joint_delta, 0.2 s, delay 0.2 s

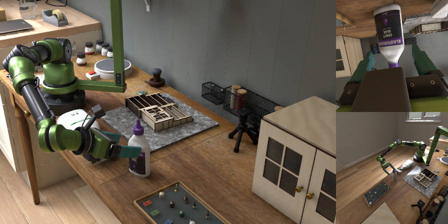R joints -2 72 49 54 -20 106 34, 391 342 110, -67 59 -44, -65 -76 -4, 84. Camera 1289 593 712, -87 -13 -48, -15 99 1

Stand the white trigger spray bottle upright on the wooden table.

R519451493544402542364500
